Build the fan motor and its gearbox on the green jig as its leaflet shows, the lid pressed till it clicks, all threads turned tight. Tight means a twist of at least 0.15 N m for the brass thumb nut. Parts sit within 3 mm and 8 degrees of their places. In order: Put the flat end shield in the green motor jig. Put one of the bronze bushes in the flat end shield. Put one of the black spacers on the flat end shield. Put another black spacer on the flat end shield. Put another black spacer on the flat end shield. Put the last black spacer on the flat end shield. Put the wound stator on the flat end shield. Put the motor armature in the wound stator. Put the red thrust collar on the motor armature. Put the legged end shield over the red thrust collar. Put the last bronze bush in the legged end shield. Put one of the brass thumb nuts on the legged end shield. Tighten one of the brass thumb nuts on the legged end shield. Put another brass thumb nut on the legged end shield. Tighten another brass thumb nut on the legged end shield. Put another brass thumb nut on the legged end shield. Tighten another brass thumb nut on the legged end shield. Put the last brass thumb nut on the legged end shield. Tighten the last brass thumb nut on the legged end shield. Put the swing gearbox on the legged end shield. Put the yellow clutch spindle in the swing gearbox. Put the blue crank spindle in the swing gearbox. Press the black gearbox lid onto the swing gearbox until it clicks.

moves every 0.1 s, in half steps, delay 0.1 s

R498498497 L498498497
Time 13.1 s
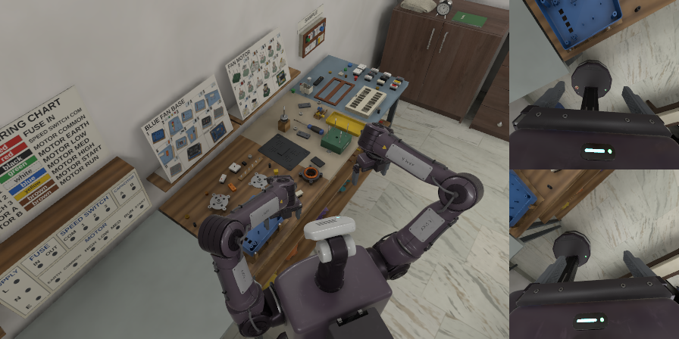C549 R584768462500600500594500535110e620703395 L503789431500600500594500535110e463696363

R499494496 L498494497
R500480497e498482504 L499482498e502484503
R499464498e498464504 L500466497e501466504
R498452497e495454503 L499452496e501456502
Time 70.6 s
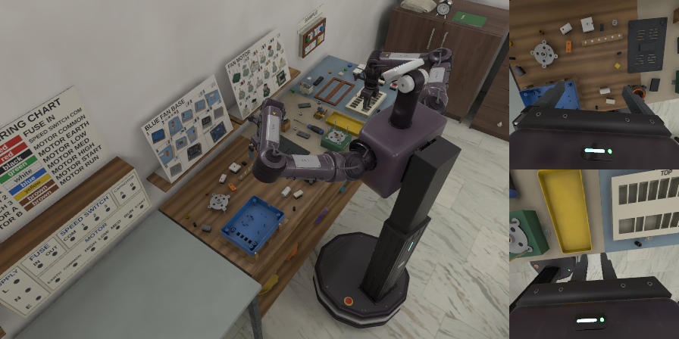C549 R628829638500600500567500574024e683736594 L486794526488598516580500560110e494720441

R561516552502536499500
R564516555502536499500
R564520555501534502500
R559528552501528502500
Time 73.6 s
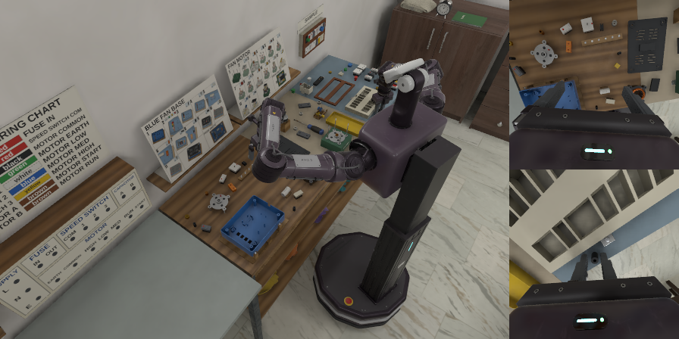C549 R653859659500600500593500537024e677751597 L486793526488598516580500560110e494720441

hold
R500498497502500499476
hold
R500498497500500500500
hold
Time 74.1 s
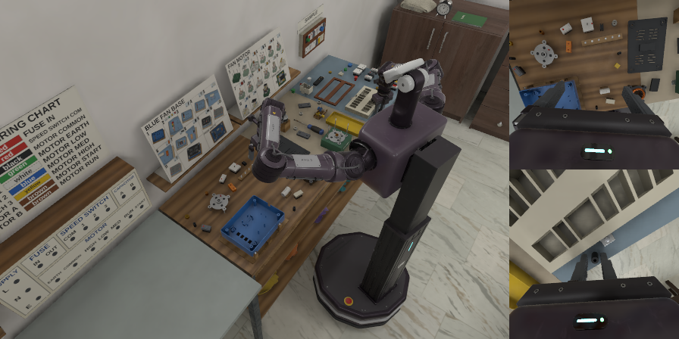C549 R653859659500600500593500537021e677751597 L486793526488598516580500560110e494720441

hold
hold
R500490497
R500478497
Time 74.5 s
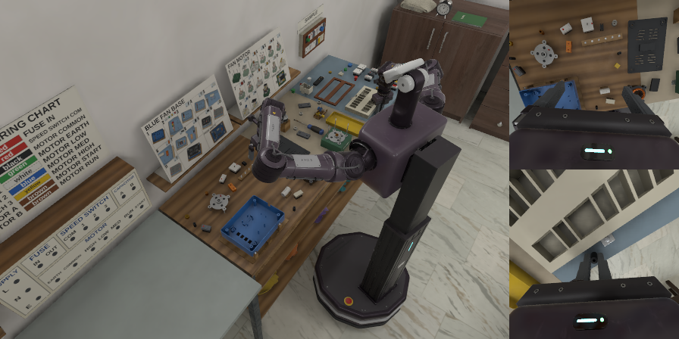C549 R653858658500600500593500537013e677751597 L486794526488598516580500560110e494720441

R493462493
R476446480500498500500
R457442464500492500500
R437452449500486500500
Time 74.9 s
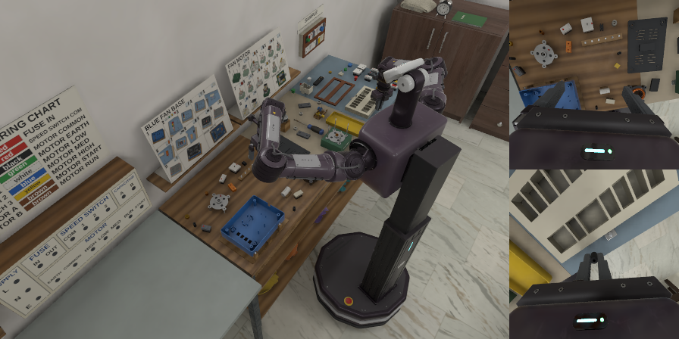C549 R650850656500600500592500539013e680748596 L486793526488598516580500560110e494720441

R427460442500478500500
R423462440499470498500e491480504
R423462440497468500500e483478507
R422464438498466501500e480480507
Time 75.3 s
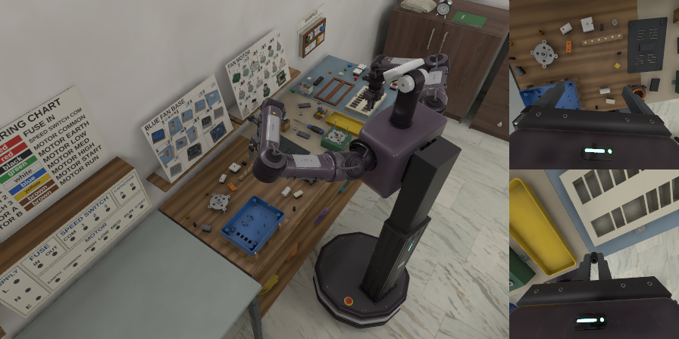C549 R631840643500600500582499558013e681742596 L486793526488598516580500560110e494720441

R423464437500466500500
R424462438500466500500
R424462441498466501500
R424464438498466501500
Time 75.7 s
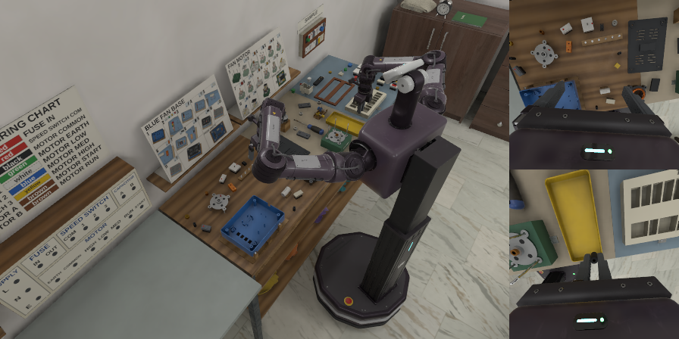C549 R614832630500600500564500577013e676739597 L486793526488598516580500560110e494720441

R423462440500466500500e445478512
R423462440500466500500e435460509
R424464438500466500500e433460506
R426462440500464500500e433470503
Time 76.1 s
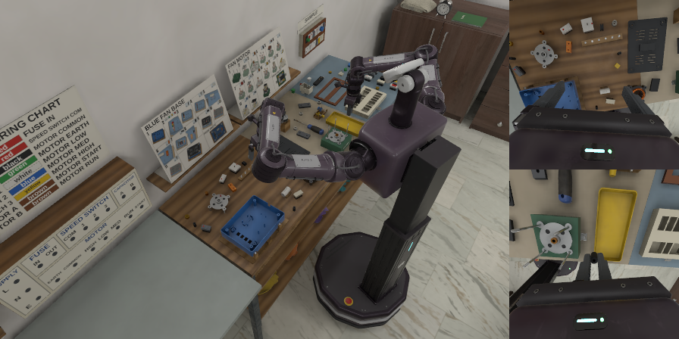C549 R599825619500600501545499589013e668734599 L486794526488598516580500560110e494720441

R426462440498466501500e430464498
R426464440498470501500e427460493
R429464445500474500500
R437468449500482500500
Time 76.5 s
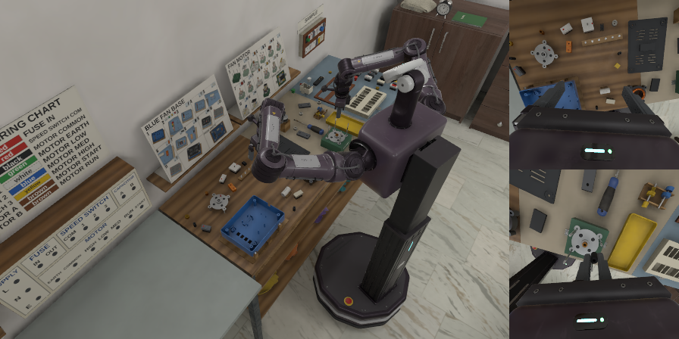C549 R580816605500600500519500598013e650724598 L486794525488598516580500560110e494720441

R448482458498490501500e444476486
R465504471498494501500e455482488
R481518484e469500495
R495522493
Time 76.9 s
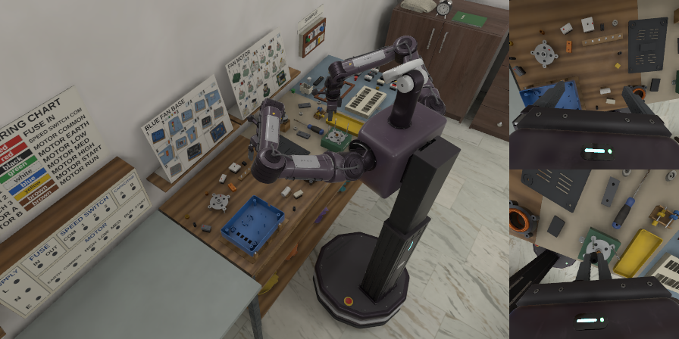C549 R571816598500600500514500599013e641721597 L485794525488598516580500560110e494720441

R503516498
R504506499
hold
hold
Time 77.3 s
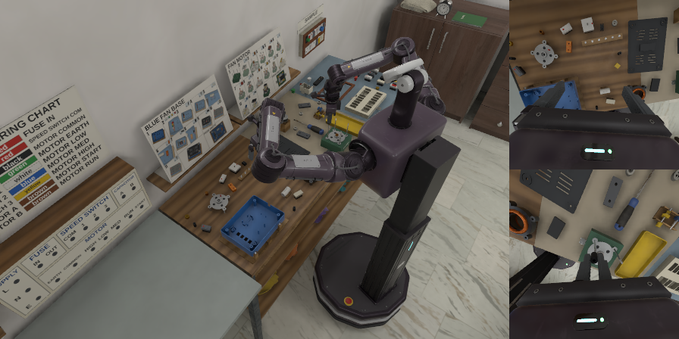C549 R571818598500600500514500599013e640722597 L486794526488598516580500560110e494720441

hold
hold
R504500502
R507500503
R506500501
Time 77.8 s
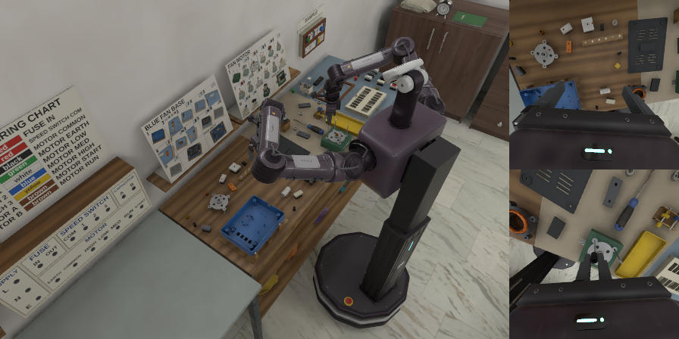C549 R571818599500600500514500599013e641722597 L485794525488598516580500560110e494720441

hold
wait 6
R503500498
R503506498
R504510499
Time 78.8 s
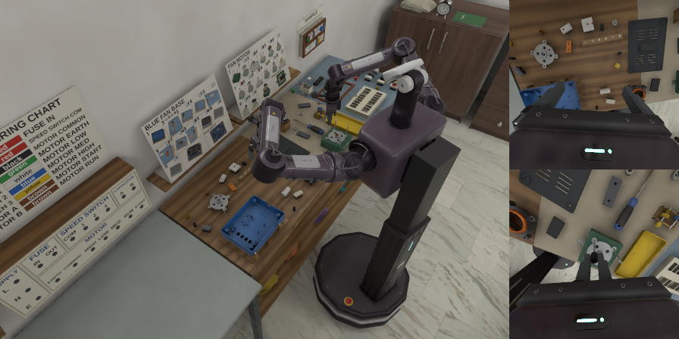C549 R571819598500600500514500599013e641723597 L485794525488598516580500560110e494720441

R503510500
R503510500
R503510498
R503510498
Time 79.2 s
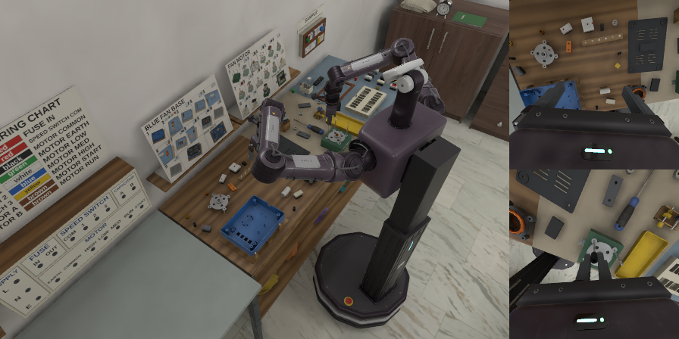C549 R571821599500600500514500599013e640724597 L485794525488598516580500560110e494720441

R504510499
R504508499
R504508499
R502508499
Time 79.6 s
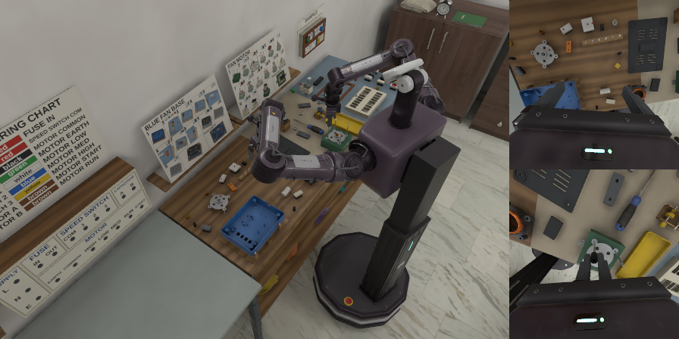C549 R571823599500600500514500599013e640725598 L485794525488598516580500560110e494720441

R502510499
R503510498
R503510498
R502510499
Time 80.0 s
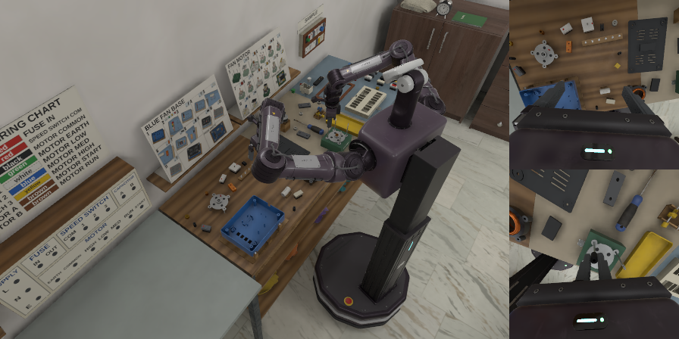C549 R571825599500600500514500599013e640726598 L485794525488598516580500560110e494720441

R502510499
R502510499
R502498499
hold
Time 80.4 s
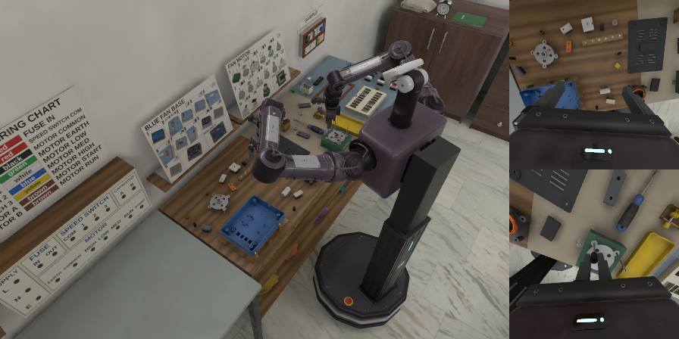C549 R571827599500600500514500599013e639727598 L486793525488598516580500560110e494720441

hold
hold
hold
hold
hold
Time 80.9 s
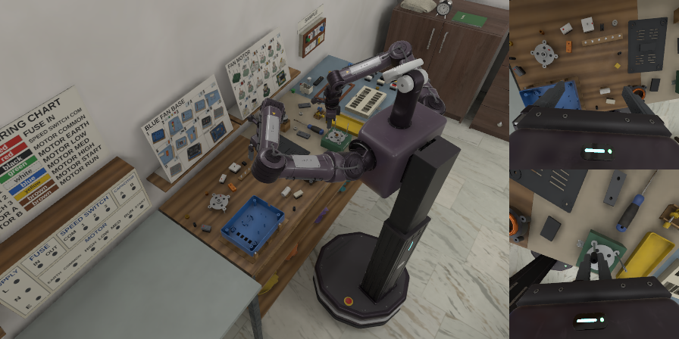C549 R571827599500600500514500599013e639727598 L486794525488598516580500560110e494720441

R503498498
R504496499
R504500499
R503506498
R503508498
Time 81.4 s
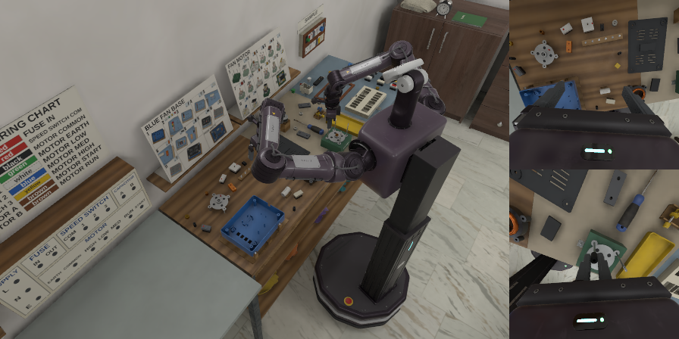C549 R571827598500600500514500599013e640727598 L486794525488598516580500560110e494720441

R503498500
hold
R502500499
R503500498
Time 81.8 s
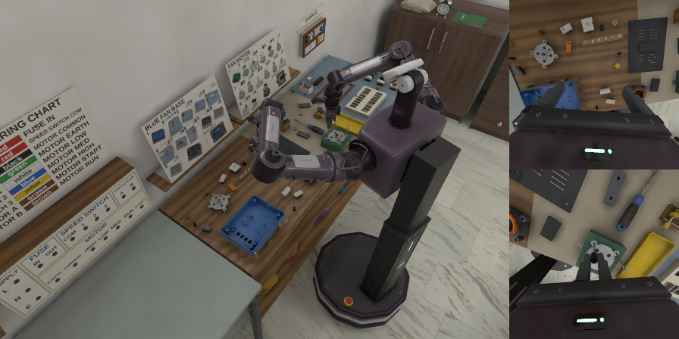C549 R571827599500600500514500599013e640727598 L485794526488598516580500560110e494720441

hold
hold
hold
R503496498
hold
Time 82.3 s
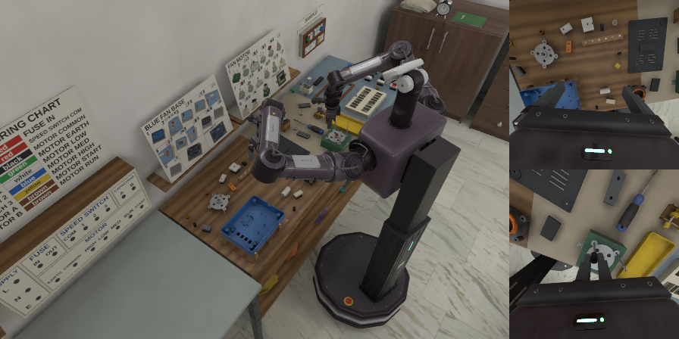C549 R571827599500600500514500599013e640727598 L485794525488598516580500560110e494720441

R502502496
R503508498
R503506498500500500500
R503498498
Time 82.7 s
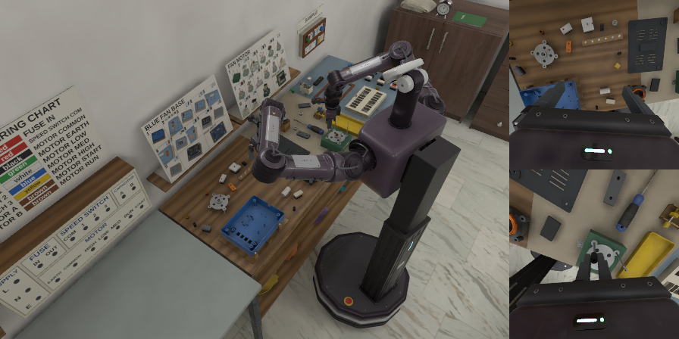C549 R571827598500600500514500599013e640727598 L486794525488598516580500560110e494720441

hold
hold
hold
hold
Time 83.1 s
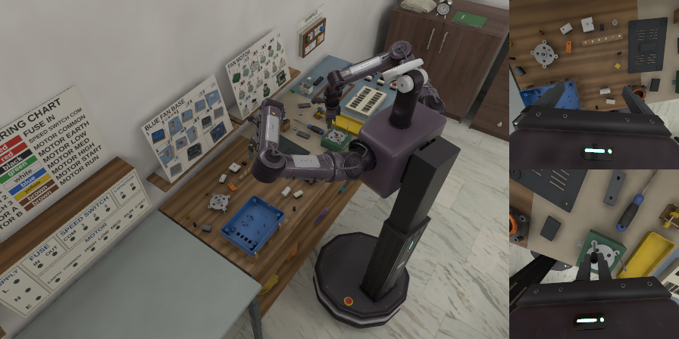C549 R571827598500600500514500599013e640727598 L485794526488598516580500560110e494720441

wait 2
R502496499
R502498499
R502504499
R503508498
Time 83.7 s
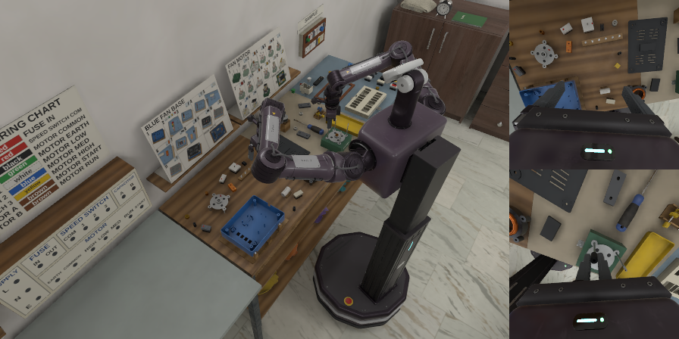C549 R571827598500600500514500599013e640727598 L486794525488598516580500560110e494720441

R502500499
hold
hold
hold
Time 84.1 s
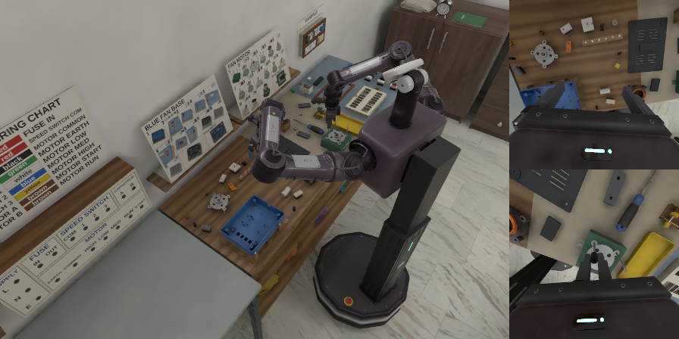C549 R571827598500600500514500599013e639727598 L486794525488598516580500560110e494720441

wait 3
R502498499
R502496499
R500500500
R500504500
R502506499
R502504499
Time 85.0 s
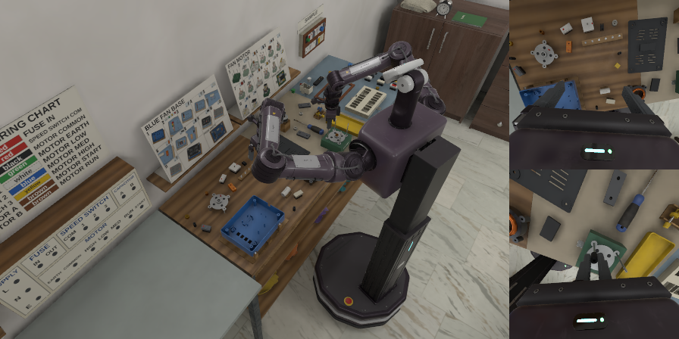C549 R571828599500600500514500599013e639728598 L486794525488598516580500560110e494720441

hold
hold
R502510499
R502524499
